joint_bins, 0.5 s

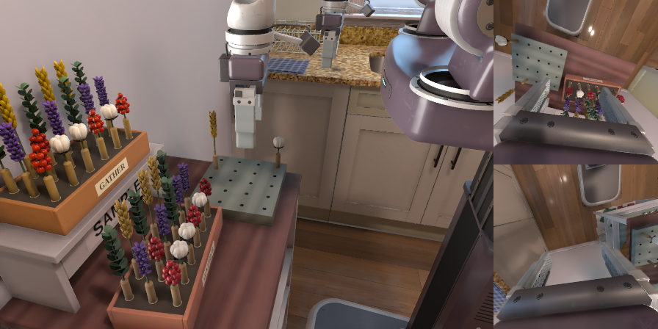R joints 26 2 37 123 0 18 -26, 284 -300 248, 0 0 -100, 0 100 0, 94. L joints 4 5 35 113 0 26 6, 355 209 263, 0 0 -100, -18 98 0, 94. Torso joints 914. Base. Camera 196 694 511, 27 -80 -54, -95 -32 -1

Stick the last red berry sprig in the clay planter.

128 128 128 128 128 128 128 255 128 118 129 139 128 125 128 255 128 128 128 128
